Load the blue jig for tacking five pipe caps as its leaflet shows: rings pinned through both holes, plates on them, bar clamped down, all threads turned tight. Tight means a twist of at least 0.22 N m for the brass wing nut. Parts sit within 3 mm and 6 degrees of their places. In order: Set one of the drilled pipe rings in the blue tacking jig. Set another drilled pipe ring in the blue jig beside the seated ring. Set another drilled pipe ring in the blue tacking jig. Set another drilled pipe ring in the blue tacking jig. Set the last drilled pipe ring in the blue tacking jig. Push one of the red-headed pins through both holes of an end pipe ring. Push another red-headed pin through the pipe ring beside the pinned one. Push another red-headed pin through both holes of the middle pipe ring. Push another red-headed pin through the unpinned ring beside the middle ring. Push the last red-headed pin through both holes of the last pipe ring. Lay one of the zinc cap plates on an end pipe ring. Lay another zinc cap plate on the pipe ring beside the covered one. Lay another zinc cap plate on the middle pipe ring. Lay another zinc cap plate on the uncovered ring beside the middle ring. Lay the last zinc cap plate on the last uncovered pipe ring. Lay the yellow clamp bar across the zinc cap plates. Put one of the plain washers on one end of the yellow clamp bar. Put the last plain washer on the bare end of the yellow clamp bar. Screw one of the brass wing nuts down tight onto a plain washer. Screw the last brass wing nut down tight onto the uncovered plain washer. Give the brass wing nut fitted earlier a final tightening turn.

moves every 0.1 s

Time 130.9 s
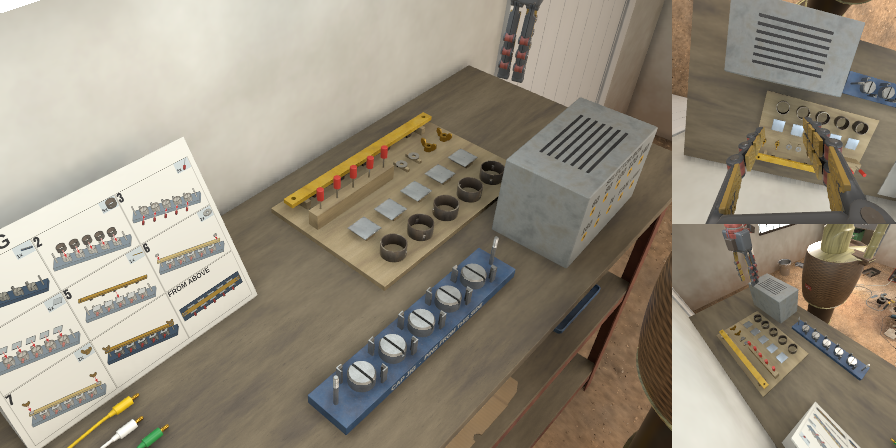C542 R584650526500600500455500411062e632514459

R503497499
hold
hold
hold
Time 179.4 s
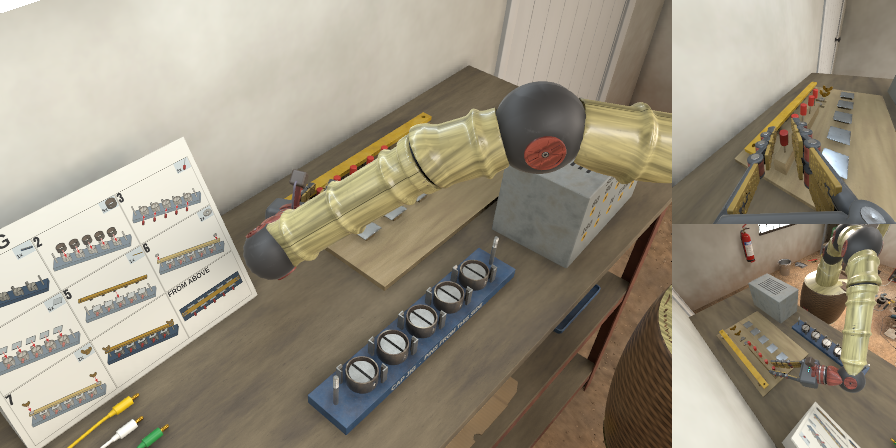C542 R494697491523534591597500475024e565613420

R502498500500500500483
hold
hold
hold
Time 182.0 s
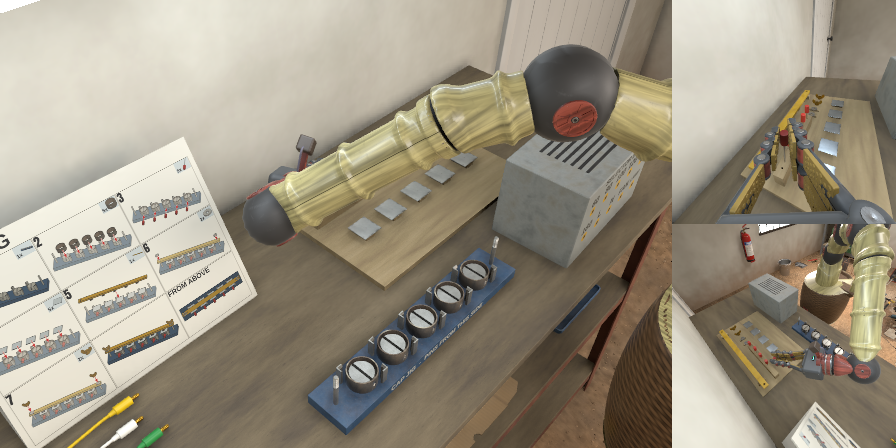C542 R499681488526538589595508469012e571600419

R535498478495516518500
R539503475494519521500
R541506474493520521500
R541507473493520521500
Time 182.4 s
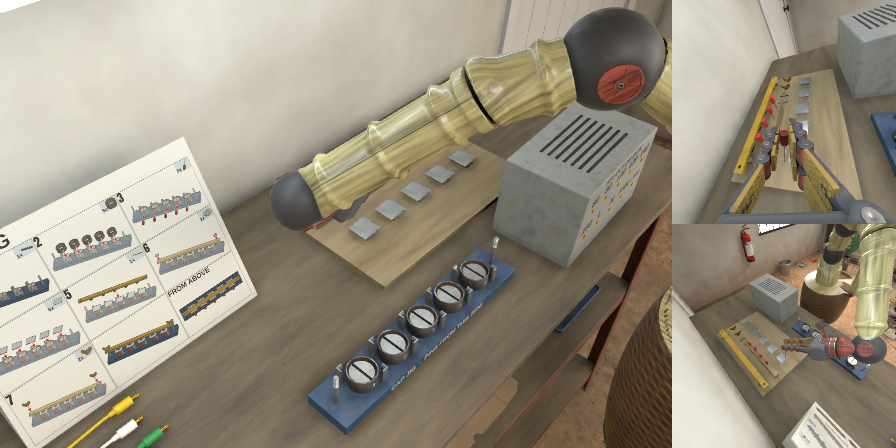C542 R513682479533552579581528448012e579589418

R540507473493520521500
R540507473493520521500
R541506473493520522500
R541506473493520522500
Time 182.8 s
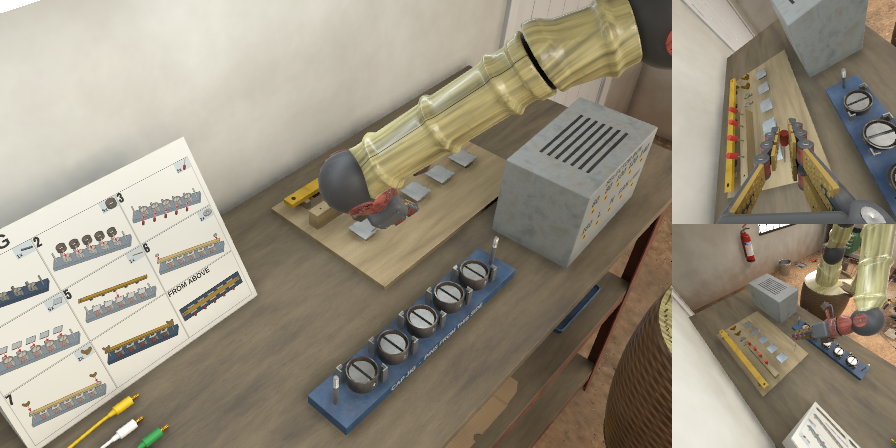C542 R531686466533572562547544424012e592576417

R540506473493520521500
R539507473493520521500
R539507474493520521500
R540507474493520522500
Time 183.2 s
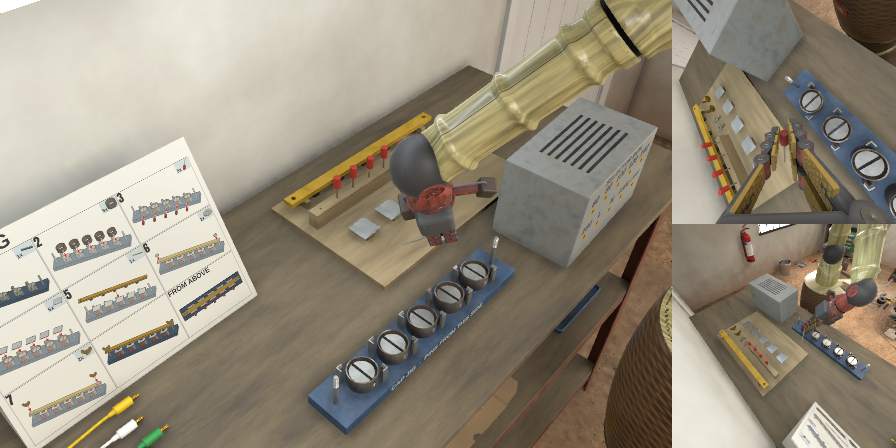C542 R546689457524584548513546412012e610564416

R540506473493519522500e545477497
R540506473493519521500e547479496
R538506473493519521500e549484495
R539507474493519521500e552488495
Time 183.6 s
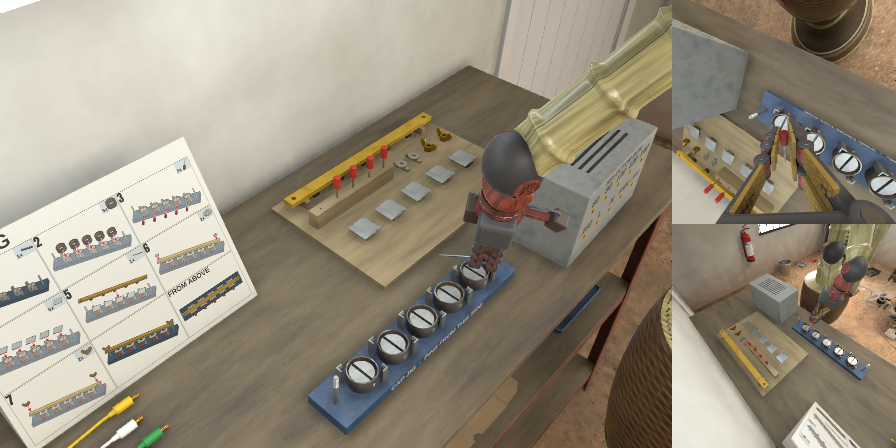C542 R564693444504594534470533411012e633554415

R539505474493519521500e554489494
R539506474493519521500
R537510475494518520500
R534515477494517518500
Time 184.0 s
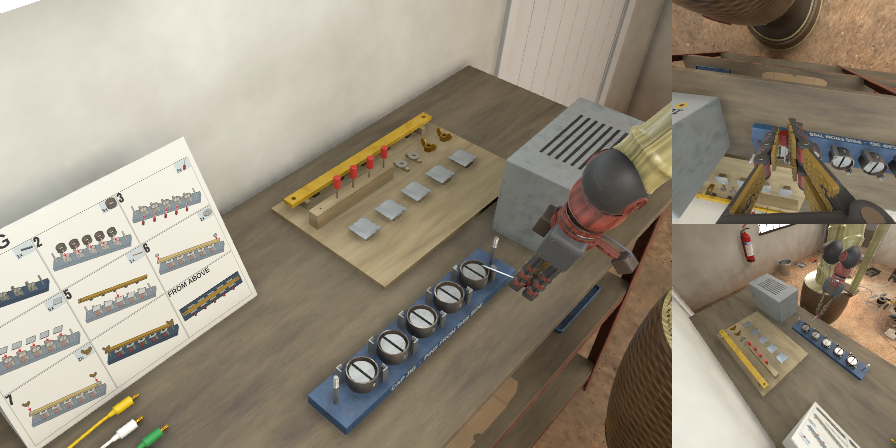C542 R581698434482595527440511421012e658552412

R526522483495513514500
R517527489496508509500
R509526494498504504500
R503520498
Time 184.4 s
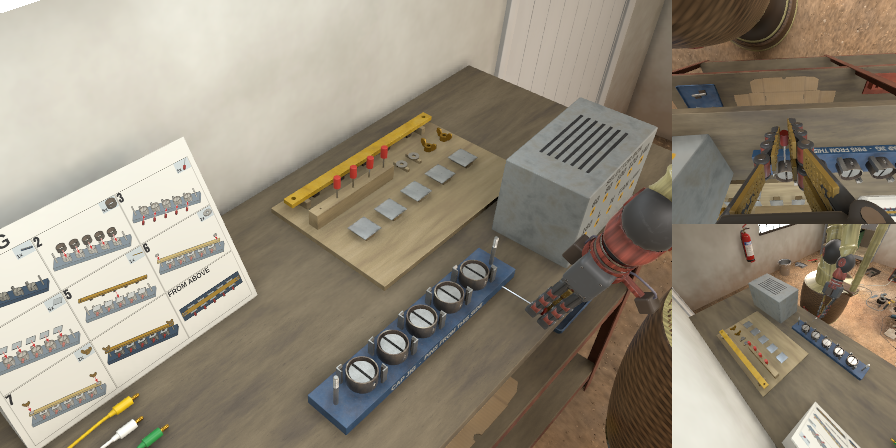C542 R587709429475593525431501428012e666559412

R501510500
hold
hold
hold
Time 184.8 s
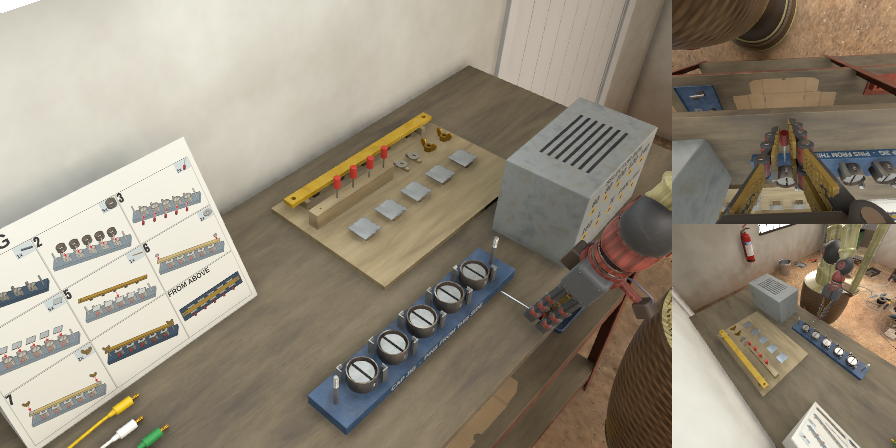C542 R587710430474593525431500428012e665560412

hold
R500498501
R498497502
R497496503500499500500
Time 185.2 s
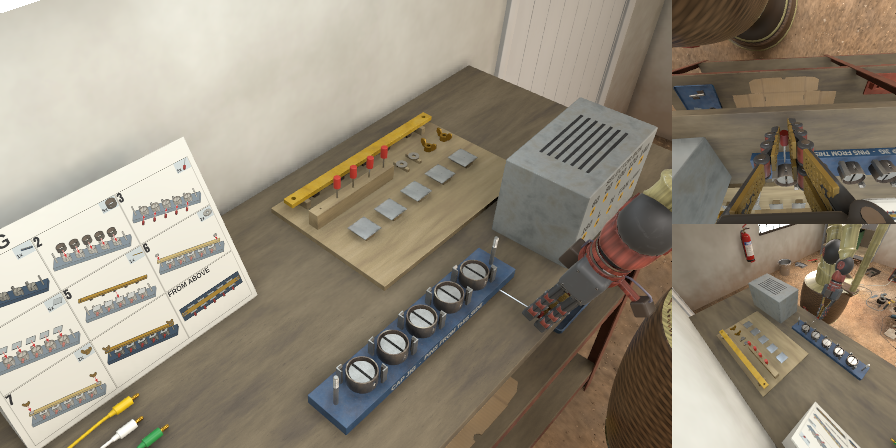C542 R586710430474593525431501428012e664560412

R498496503500498501500
R498497503
R498496503
R497497504
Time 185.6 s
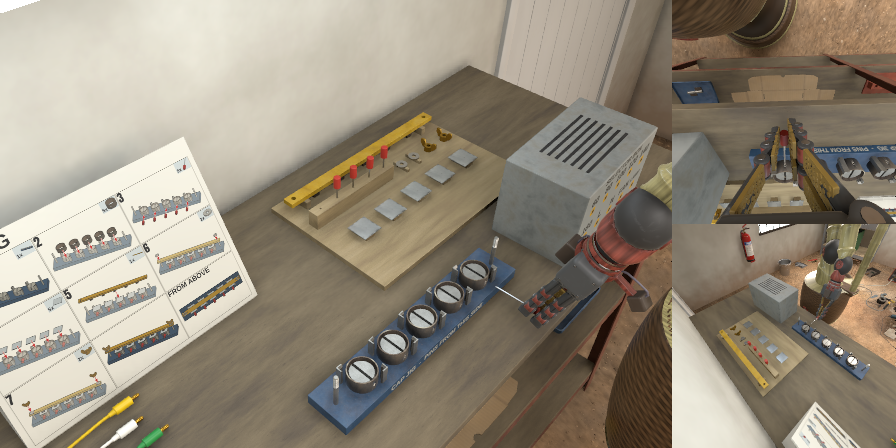C542 R584709432473593525432500426012e664560412

R497498504
R498498503
R498499503
R498500503
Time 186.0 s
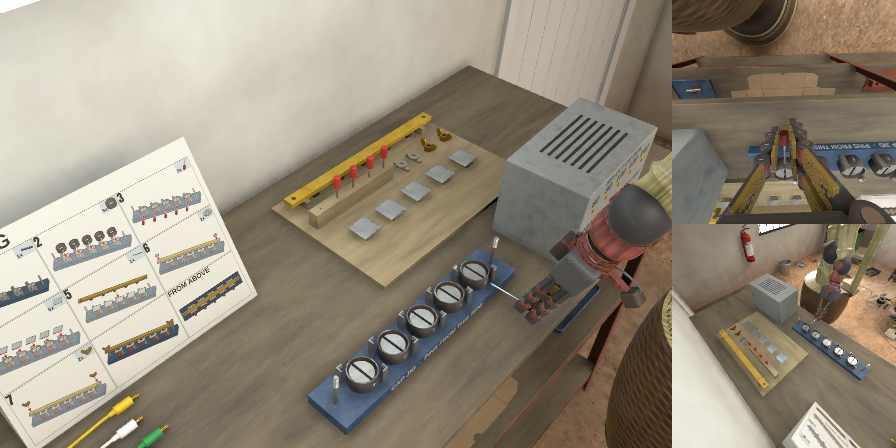C542 R583709433473593525432500427012e662559412

R498500504
R498499504
R498499503
R497499503
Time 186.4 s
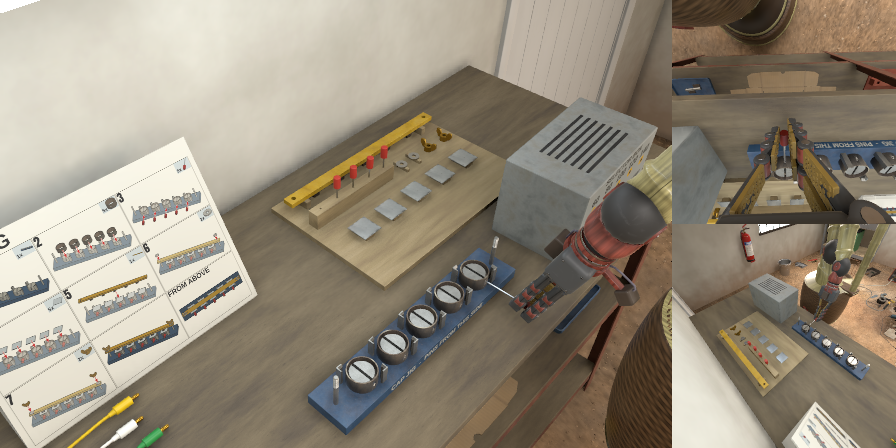C542 R581710435473593525432500427012e660560412

R497498503
R501498500
hold
hold
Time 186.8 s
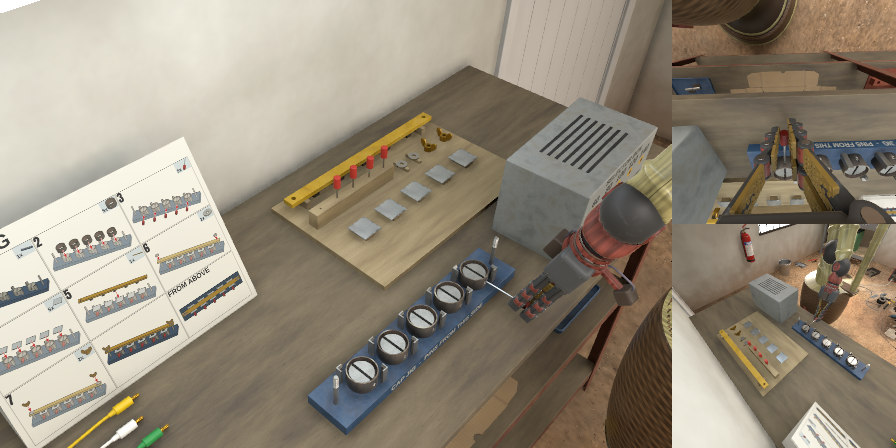C542 R581710435473593525432500427012e659560412

hold
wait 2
R502499499501500500500
R502499498
R503500497
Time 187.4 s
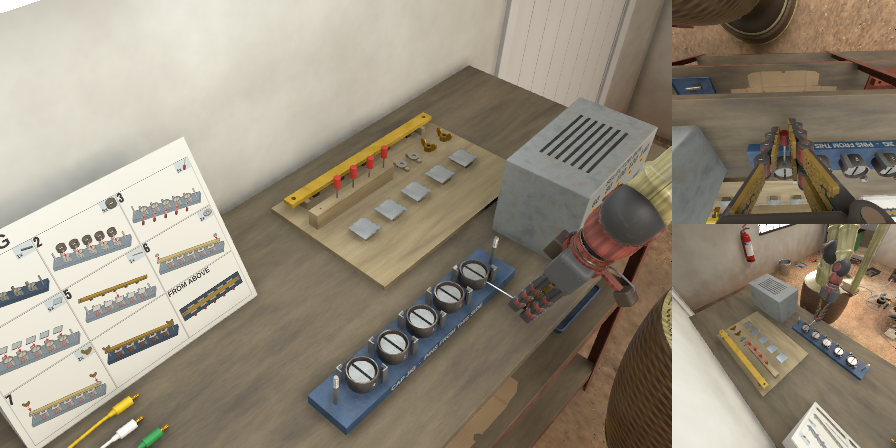C542 R581710435474593525432501427012e660560412

R504500497
hold
hold
hold
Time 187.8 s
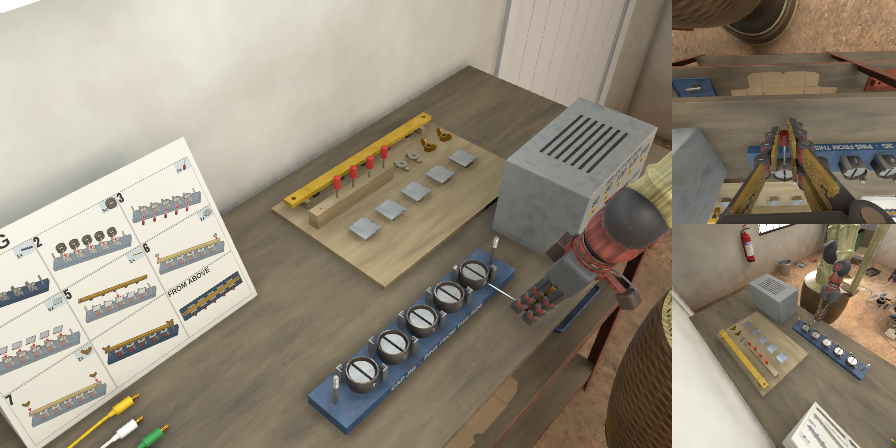C542 R582710434474593525432501427012e661561412

hold
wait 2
R501499500500499500500
R501500501
R500499502
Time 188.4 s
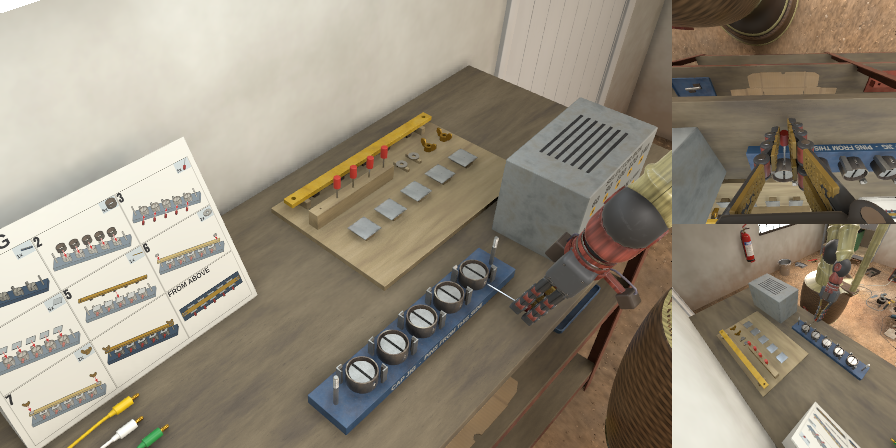C542 R582711434474593525433501426012e660561412

R498498503
R497498504
R498499504
R498499503
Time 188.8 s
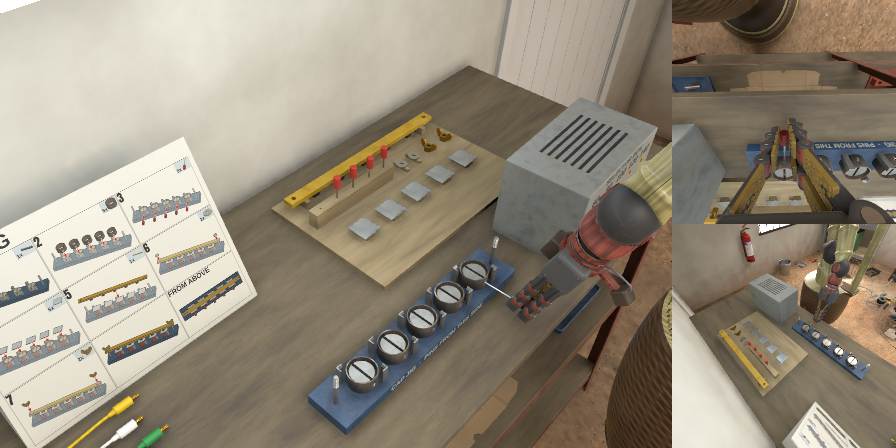C542 R580711435474593525433501426012e658560412

R497498503501500501500
R497498504
R497498504
R497498504
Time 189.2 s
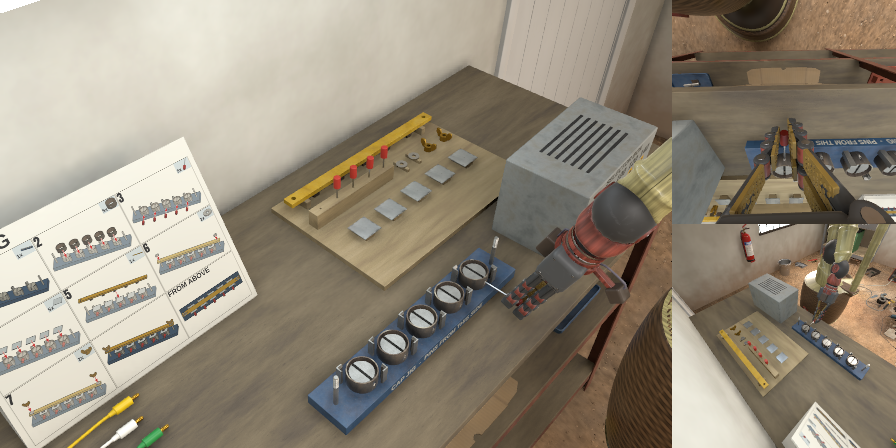C542 R579711437473593526433501426012e657561413

R497498504
R498498503
R498498503
R497498504
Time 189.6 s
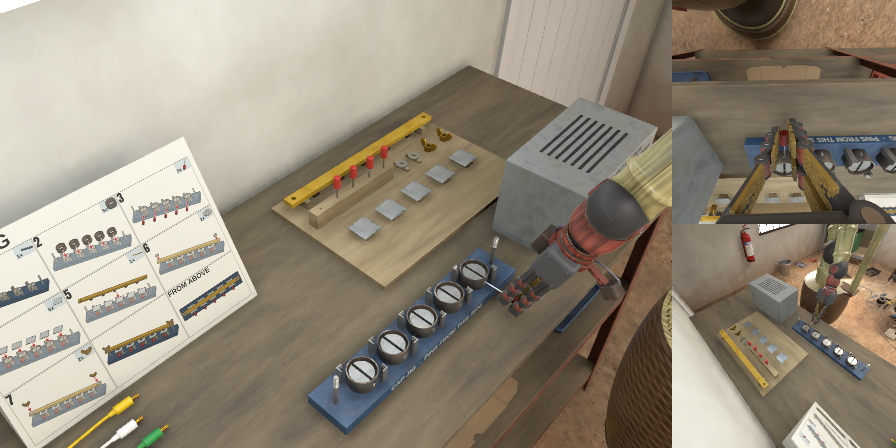C542 R577711439473593526433501426012e656561413

R497498504
R497499504
R498499504
R498498503
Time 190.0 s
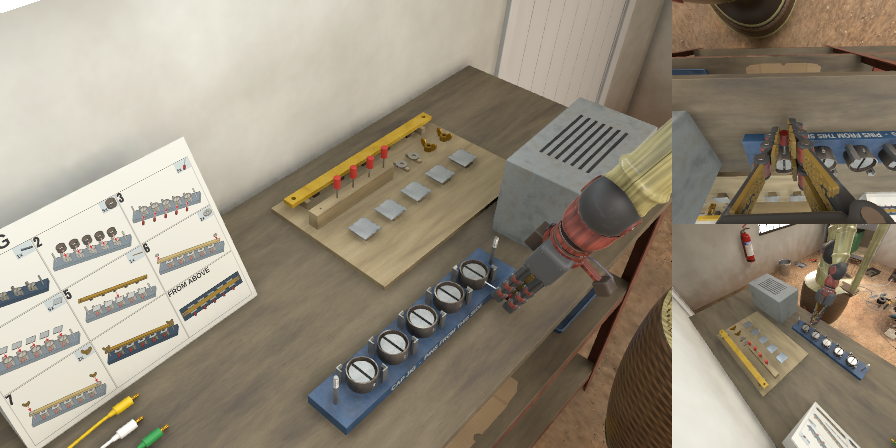C542 R575711440473593525433501426012e653561414

R498498503
R497498504
R497498504
R497498504
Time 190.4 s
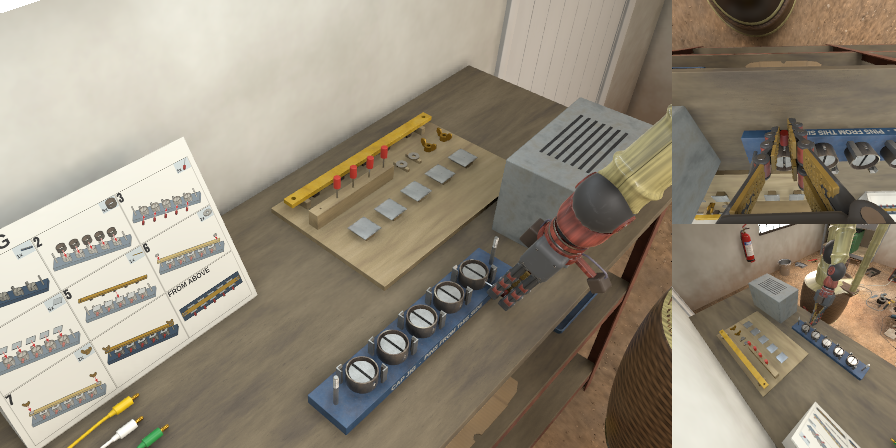C542 R574711442473593525433501426012e652561414

R497498504
R497498504
R498498503
R498498503
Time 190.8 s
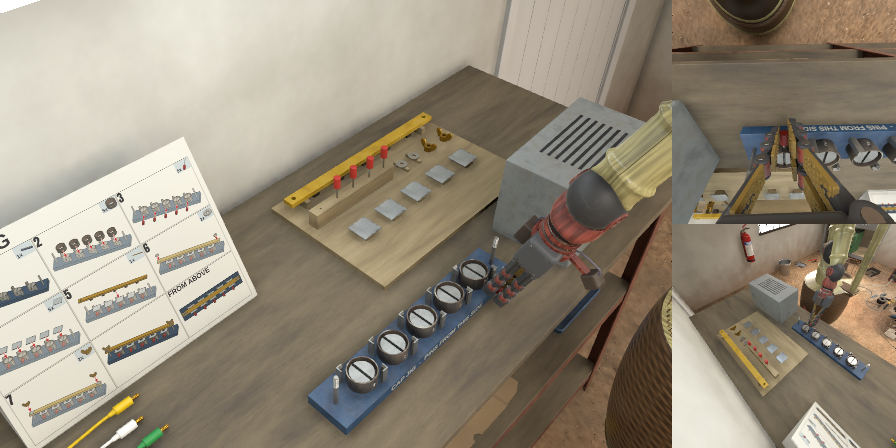C542 R572711444473593526433501426012e650561415

R497498504
R497498504
R498498503
R501498500
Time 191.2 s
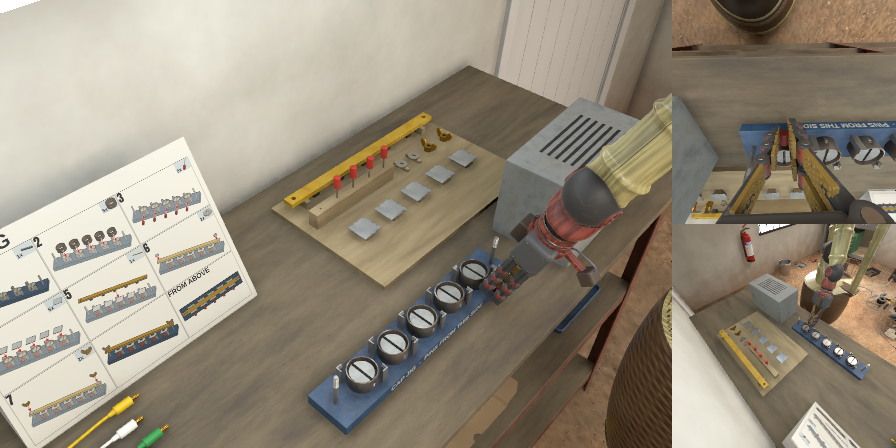C542 R571711445473593525433501426012e648561415

hold
hold
hold
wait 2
R501498500500500500510
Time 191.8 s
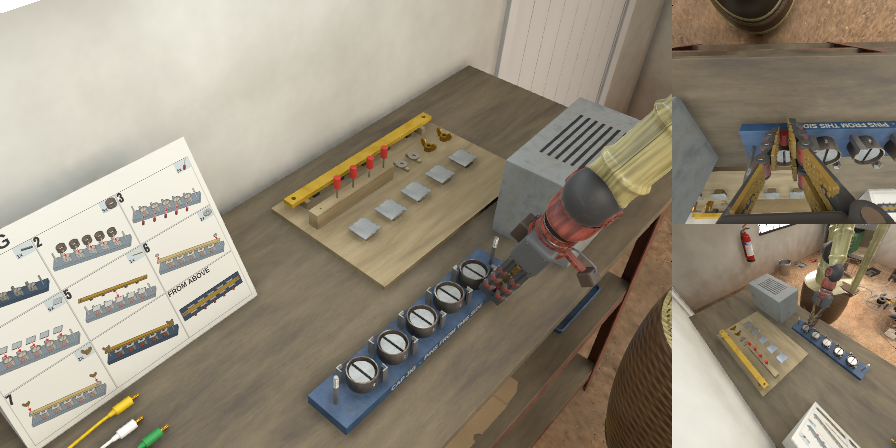C542 R571711445473593525433501426012e649561415

R501498500500500500508
hold
hold
hold
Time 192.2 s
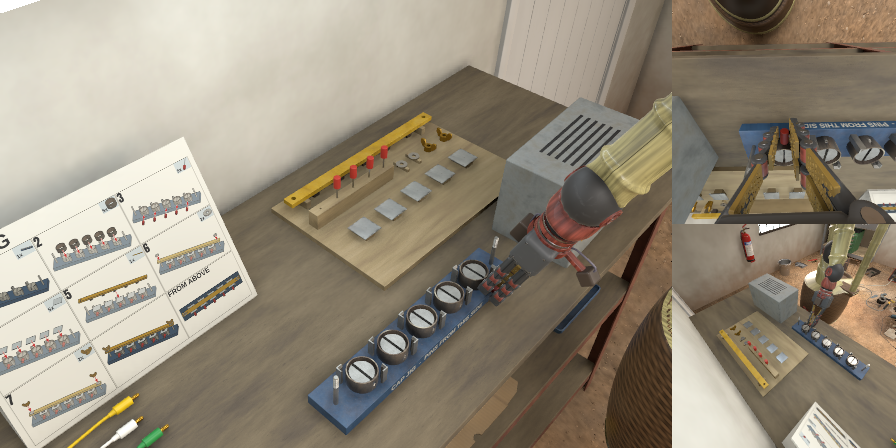C542 R571711445473593525433501426020e648561415

hold
hold
hold
R502489499
R502480499500499499510
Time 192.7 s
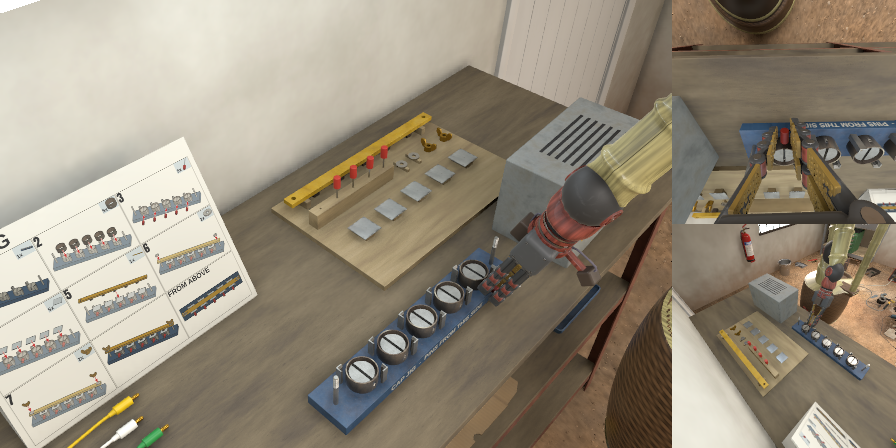C542 R571709445473593525433501426020e649560415

R497474503501496495500
R490474509502492490500
R480480515503488484500
R475487520504485480500
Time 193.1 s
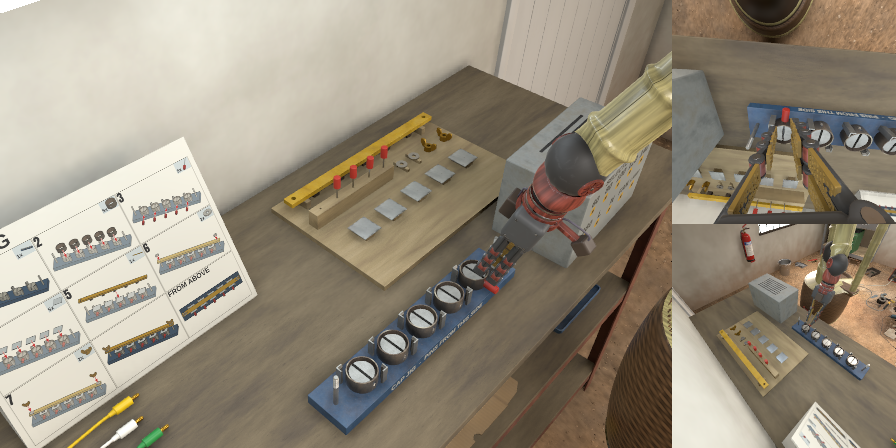C542 R566699448483595526442512419025e643552417

R472492522504483478500
R472492523504482478500
R473492523505482478500
R473492524505482478500
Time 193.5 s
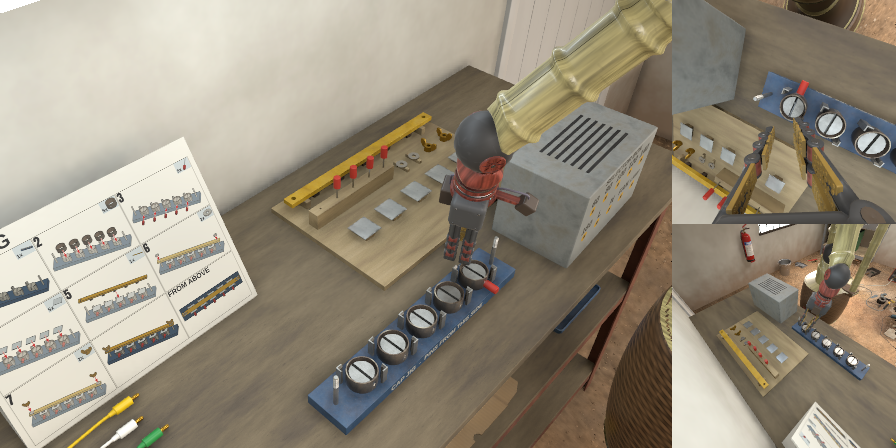C542 R553696458508595530472531409030e622557421

R472493524505482478500
R471494524505482479500
R472493524506482479500
R472492524506482479500
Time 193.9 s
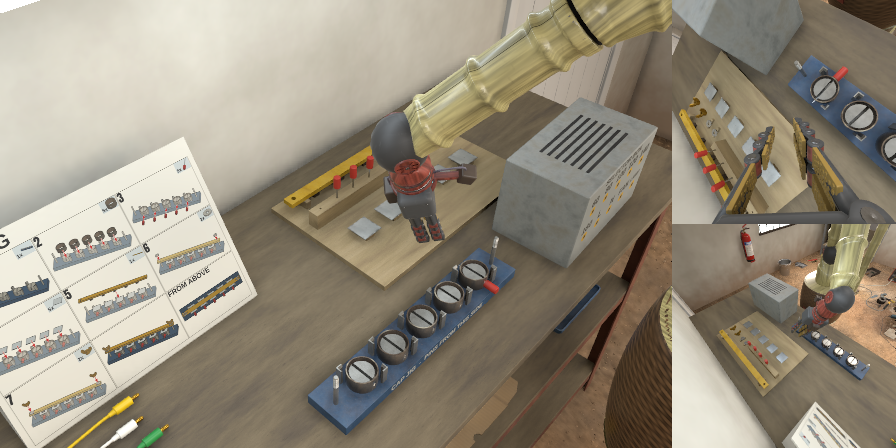C542 R542694467526588539504540408030e601567424

R472492524505482478500
R471493524505481478500
R471493525505481478500
R471492525506481479500
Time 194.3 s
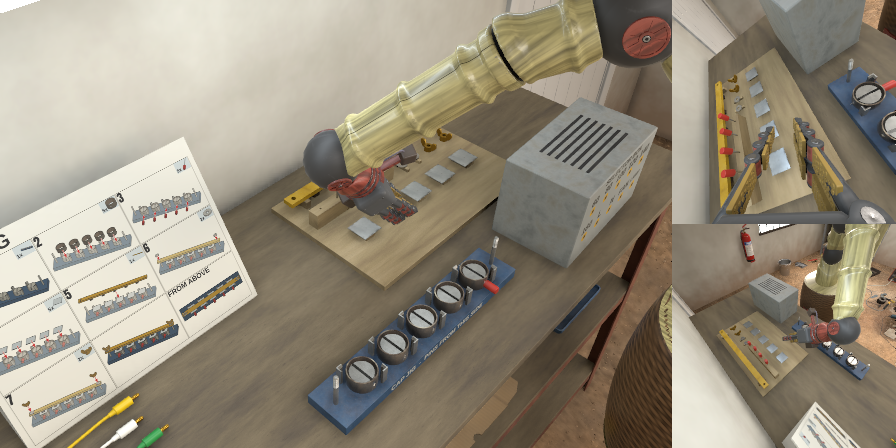C542 R527691478542572556546536419030e584582425

R471492524506481479500
R471492524506481479500
R471493525506481478500
R471493524505481478500
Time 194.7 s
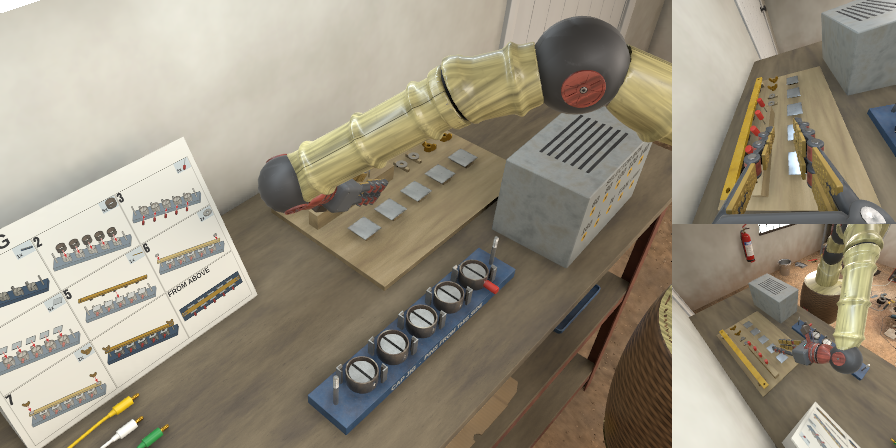C542 R514689489546552572575521437030e572597425

R473494522505483480500
R476496520505484483500
R482500516504488487500
R489502510503491492500
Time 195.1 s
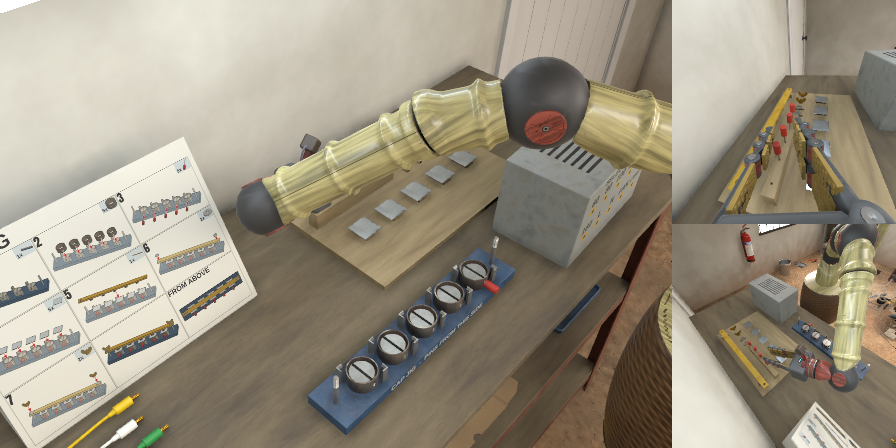C542 R503688497541537583589502455030e566609426

R496502505
hold
R501498500500499500500
hold
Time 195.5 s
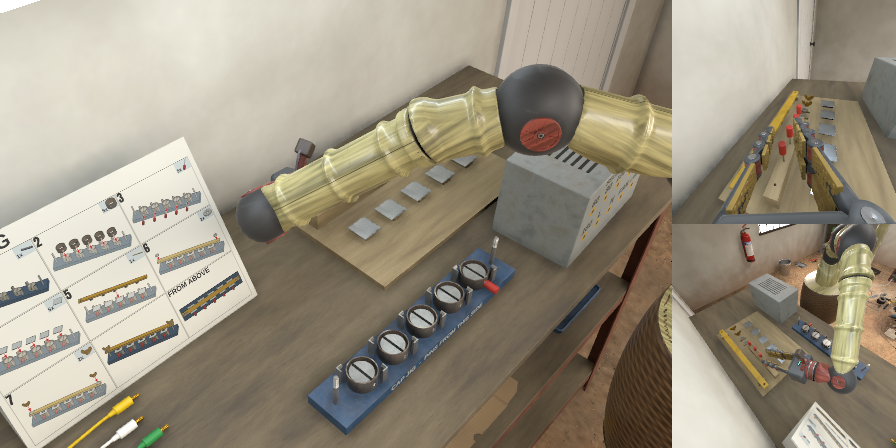C542 R502689498539534586591500459030e565610426

hold
hold
hold
R502505503500500501494
R501513506
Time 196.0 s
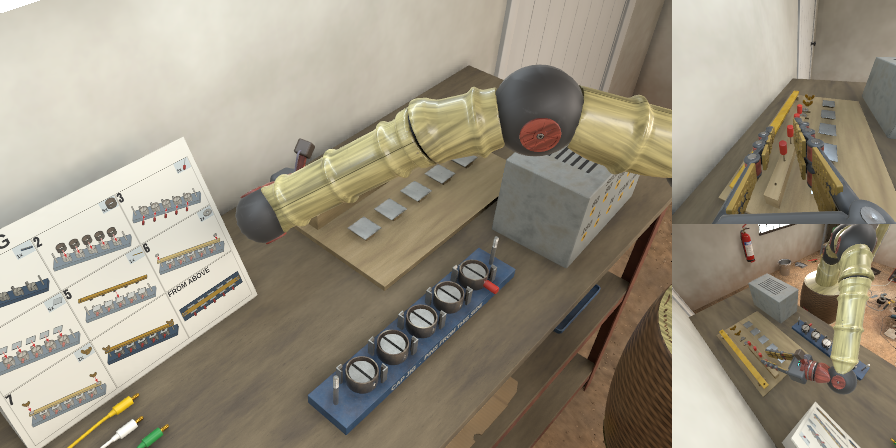C542 R502690498538534586591500459030e565611426

R501517505
R501514502
R501508500
hold
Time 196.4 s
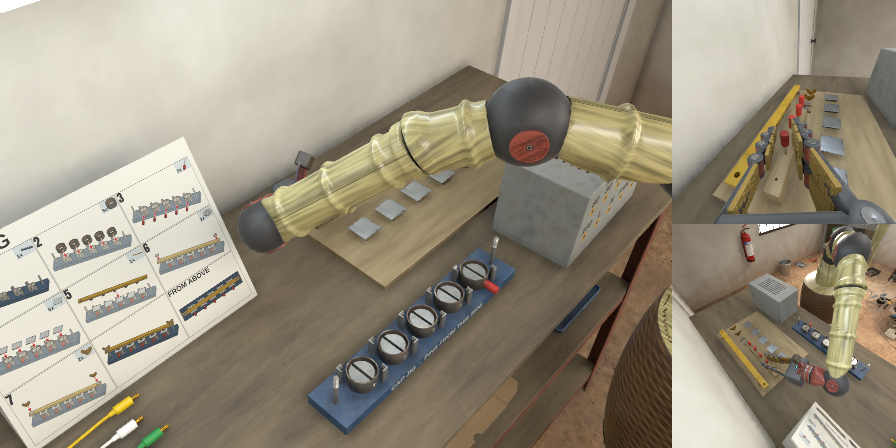C542 R501697500539534586591500459024e563616427

hold
R502498499500500500483
hold
hold
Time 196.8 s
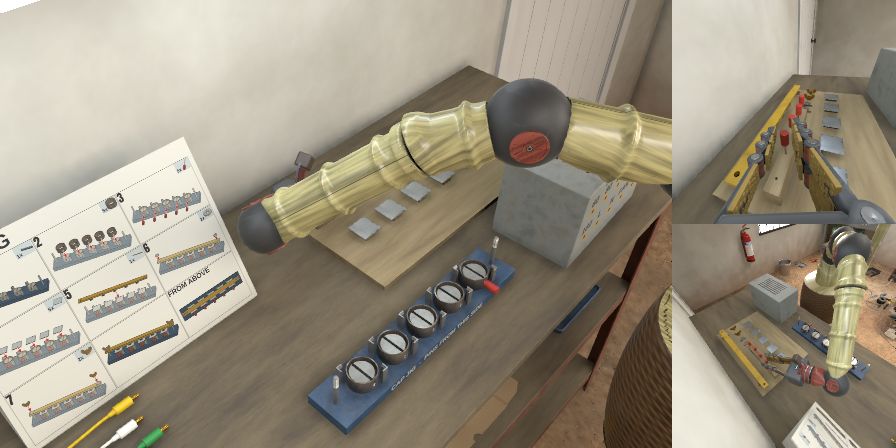C542 R501697500539534586591500459024e563616427

hold
hold
hold
hold
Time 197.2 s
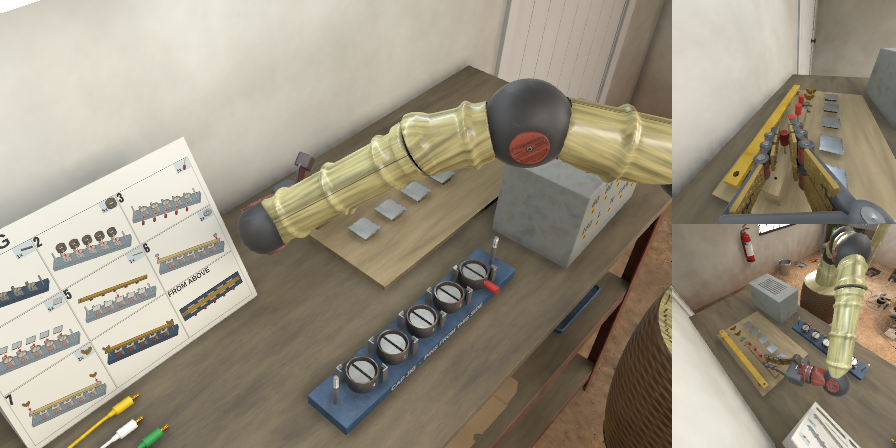C542 R502697500539534586591500459013e563616427

hold
hold
hold
hold
hold
